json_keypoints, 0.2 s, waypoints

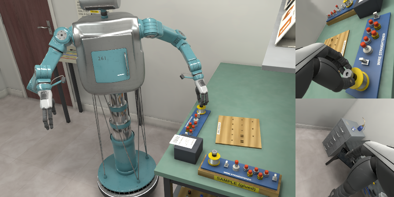R 492 -283 1081, 0 0 -100, 100 0 0, 96, tips 15 -12 123, 21 106 124, 4 106 125. L 221 502 905, 0 0 -100, -96 -29 0, 18, tips 15 -31 124, 25 -63 125, 6 -64 125. Base. Camera 1627 84 1778, -87 6 -49, 11 99 -7
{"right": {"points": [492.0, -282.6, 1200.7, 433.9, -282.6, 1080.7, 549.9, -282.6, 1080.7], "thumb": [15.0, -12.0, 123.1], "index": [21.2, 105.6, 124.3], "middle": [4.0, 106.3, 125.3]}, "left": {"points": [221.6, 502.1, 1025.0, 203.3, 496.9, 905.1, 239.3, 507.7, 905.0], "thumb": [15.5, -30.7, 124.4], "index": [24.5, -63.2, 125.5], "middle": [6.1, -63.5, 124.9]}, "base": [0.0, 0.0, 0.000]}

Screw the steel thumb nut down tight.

{"right": {"points": [491.7, -282.8, 1200.7, 433.7, -282.8, 1080.7, 549.7, -282.8, 1080.7]}, "left": {"points": [221.9, 502.1, 1026.0, 204.8, 491.8, 906.0, 238.4, 512.6, 906.0], "thumb": [15.4, -29.1, 124.5], "index": [23.9, -64.6, 125.5], "middle": [6.1, -65.0, 124.9]}, "base": [0.0, 0.1, 0.000]}
